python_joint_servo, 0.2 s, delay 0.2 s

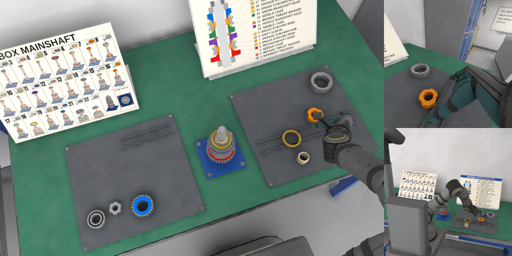R joints 82 39 47 119 45 -30 -10, 456 -319 68, 58 5 -81, 9 -100 0, 60, tips 13 -10 103, 13 89 104, 5 37 63. Torso joints 508. Base. Camera 151 165 983, 41 -9 -91, -31 -95 -5
arm.servo_j([1.438, 0.680, 0.823, 2.081, 0.792, -0.524, -0.176])
arm.gripper.move(0.060)
arm.move_thumb(0.013, -0.010, 0.103)
arm.move_index(0.013, 0.089, 0.104)
arm.move_middle(0.005, 0.037, 0.063)
torso.move(0.508)
base.move(0.000, 0.000, 0.000)

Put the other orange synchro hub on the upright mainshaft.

arm.servo_j([1.391, 0.777, 0.796, 2.022, 0.734, -0.550, -0.177])
arm.gripper.move(0.046)
arm.move_thumb(0.013, -0.001, 0.104)
arm.move_index(0.013, 0.078, 0.105)
